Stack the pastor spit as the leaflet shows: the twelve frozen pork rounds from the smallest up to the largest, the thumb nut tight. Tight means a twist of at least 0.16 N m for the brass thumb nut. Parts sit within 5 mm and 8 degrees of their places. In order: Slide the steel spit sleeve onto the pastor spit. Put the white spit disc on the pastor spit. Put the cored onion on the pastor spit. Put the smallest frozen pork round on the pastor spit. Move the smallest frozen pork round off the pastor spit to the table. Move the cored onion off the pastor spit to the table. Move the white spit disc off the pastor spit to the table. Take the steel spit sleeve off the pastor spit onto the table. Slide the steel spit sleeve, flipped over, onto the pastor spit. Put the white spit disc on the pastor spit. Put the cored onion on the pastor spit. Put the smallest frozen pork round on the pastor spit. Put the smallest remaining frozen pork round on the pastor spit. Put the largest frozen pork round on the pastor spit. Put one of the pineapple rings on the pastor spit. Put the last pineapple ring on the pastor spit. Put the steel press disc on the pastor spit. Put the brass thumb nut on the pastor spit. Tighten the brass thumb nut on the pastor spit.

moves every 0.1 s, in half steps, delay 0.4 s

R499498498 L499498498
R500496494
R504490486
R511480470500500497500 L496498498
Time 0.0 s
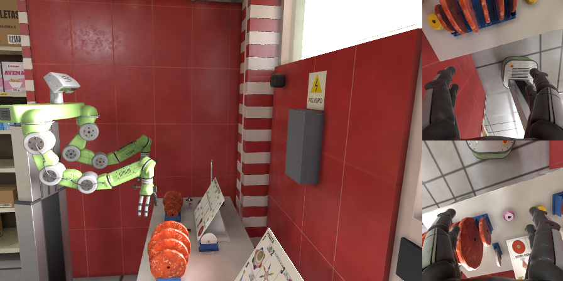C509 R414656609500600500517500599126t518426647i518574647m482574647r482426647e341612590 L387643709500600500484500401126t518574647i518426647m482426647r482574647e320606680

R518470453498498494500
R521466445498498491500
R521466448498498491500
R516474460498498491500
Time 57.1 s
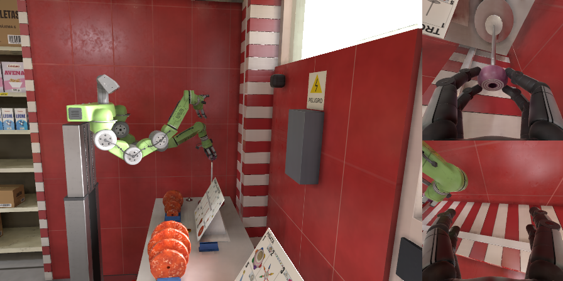C509 R488519717535526590509403524126t518426647i518574647m482574647r482426647e423563639 L503617759538591514464501593040t518528647i518472646m482473646r482526646e410587727

hold
L497498497
L497500497
L497504497
L497510497
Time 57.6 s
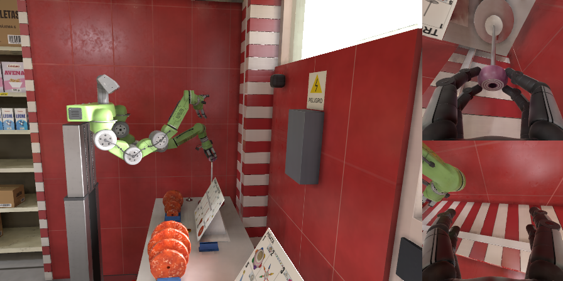C509 R488519717535526590509403524126t518426647i518574647m482574647r482426647e423563639 L503619759538591514464501593040t518528647i518472646m482473646r482526646e409588727

L497516497
L497522497
L497530497
L497548497t500493498r500489497
L499564496t500492498i500510498m500512497r500487497
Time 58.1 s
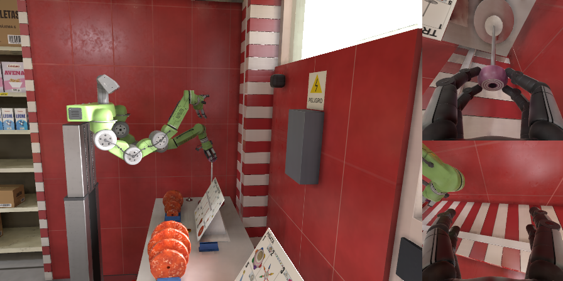C509 R488519717535526590509403524126t518426647i518574647m482574647r482426647e423563639 L503620759538591514464501593040t518528647i518472646m482473646r482526646e409588726

L500578497t500491498i500511498m500513497r500486496
L497590497i500512497m500514496r500485496
L497596497502500499500
L500598497t500494499i500508499m500509498r500490498
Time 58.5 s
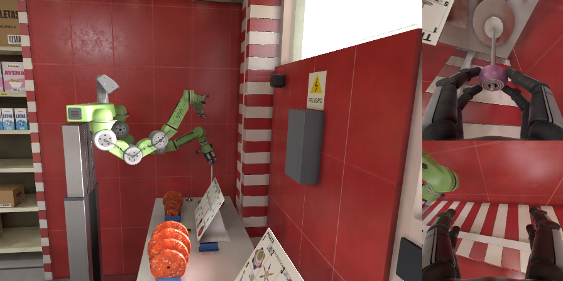C509 R488519717535526590509403524126t518426647i518574647m482574647r482426647e423563639 L502626759538591514464501593040t518528647i518472646m482473646r482527647e408592726

L499598496t500493498i500509498m500511497r500488497
L497598497t500492498i500511497m500512497r500487496
L497598497t500493498i500509498m500511497r500488497
L499596498m500510497r500489497
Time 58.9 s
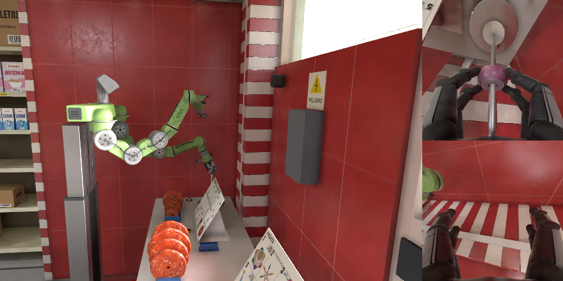C509 R488519717535526590509403524126t518426647i518574647m482574647r482426647e423563639 L502646759538592514464500593039t518528646i518473646m482473646r482526646e406600725

L499590498i500510498m500512497r500488497
L497578497t500492498i500511497m500513497r500486496
L497562497t500491498i500512497r500485496
L497546497
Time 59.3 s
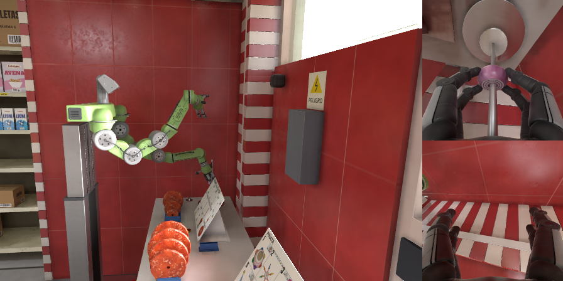C509 R488519717535526590509403524126t518426647i518574647m482574647r482426647e423563639 L502665759538592514464500593039t519528646i518472646m482473646r482526646e405607725

L497528497t500496499i500506499m500507498r500493498
L497514497t500501500i500501500m500501500r500500501
L497504497t500501500i500499500m500499500r500501500
L499498498t500501500i500498500m500498500r500501500
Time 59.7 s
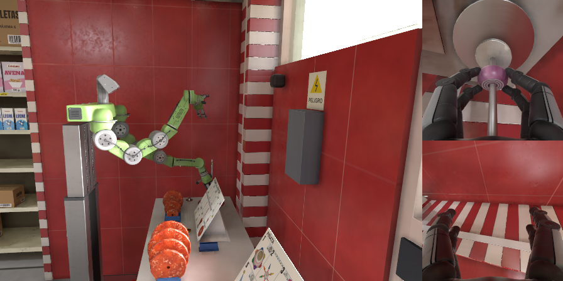C509 R488519717535526590509403524126t518426647i518574647m482574647r482426647e423563639 L502685759538592514464500593039t519528646i518473646m482473646r482526646e408609726

Lt500502500i500498500m500498500r500501499
Lt500503500i500497500m500497500r500502500
Lt500508500i500492500m500492500r500509500
Lt500506500i500493500r500508500
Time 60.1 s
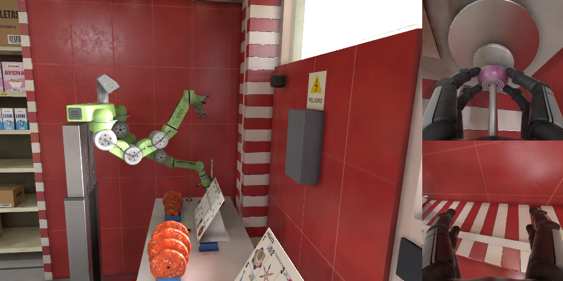C509 R488519717535526590509403524126t518426647i518574647m482574647r482426647e423563639 L502691759538591515464500593042t519530646i518472646m482472646r482528647e409608726

Lt500503500
hold
hold
L495496497
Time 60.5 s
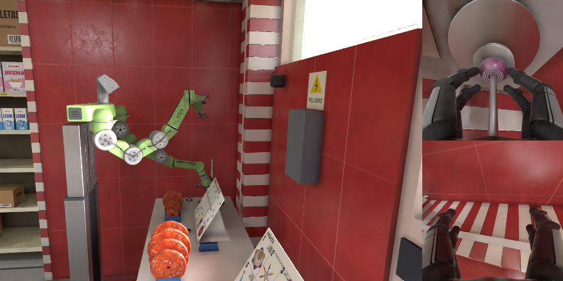C509 R488519717535526590509403524126t518426647i518574647m482574647r482426647e423563639 L503691759538591515464500593048t519532646i518469647m482470646r482530647e409608726

hold
hold
hold
L493488498
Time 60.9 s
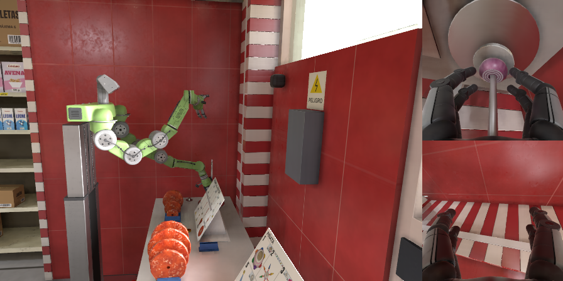C509 R488519717535526590509403524126t518426647i518574647m482574647r482426647e423563639 L503691759538591515464500593058t519537646i518463646m482464646r482537647e409608726

L488476495
L479462491e474524491
L471452488t500497500i500503500m500503500r500497500e466530487
L463448484t500492500i500508500m500508500r500492500
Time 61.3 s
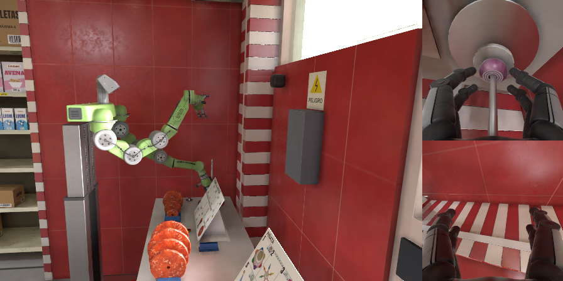C509 R488519717535526590509403524126t518426647i518574647m482574647r482426647e423563639 L502691759538591515464500593058t519537646i518463646m482464646r482537647e409608726

L456448480t500488500i500512500m500512500r500488500
L449448478t500488500i500512500m500512500r500488500
L446444477t500496500i500504500m500504500r500496500
L444440474t500496499i500507499m500506499r500493499
